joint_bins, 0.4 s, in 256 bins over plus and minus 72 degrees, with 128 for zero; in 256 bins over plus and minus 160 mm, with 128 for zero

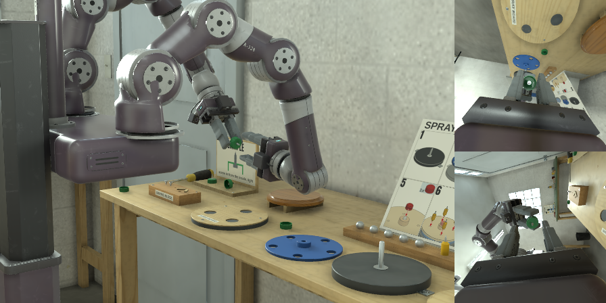R joints 10 50 53 63 -98 -102 -77, 421 -36 199, 0 99 17, 1 17 -99, 48. L joints -3 14 45 91 61 47 -137, 418 30 203, 0 -64 -77, 100 0 -1, 29. Torso joints 823. Base. Camera -524 -1240 447, 58 80 -17, 81 -59 1

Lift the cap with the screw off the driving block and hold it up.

123 127 129 130 133 129 127 130 128 128 128 128 128 128 128 62 128 128 128 128
